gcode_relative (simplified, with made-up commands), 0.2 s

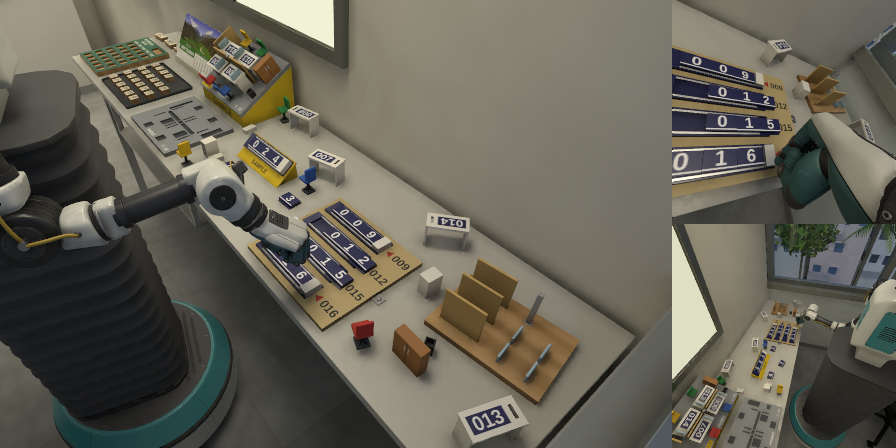R 455 -345 102, 0 0 -100, 95 -33 0, 0, tips 21 44 80, 17 48 125, 6 43 74, -10 40 66, -22 39 59. Base. Camera 314 -944 754, 27 68 -68, 92 -38 -1

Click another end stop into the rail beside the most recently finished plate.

G91 G1 X0.5 Y0.6 Z0.0 A0.1 B0.1 C0.0 S0.0
M100 (base) -7.2 23.0 2.2
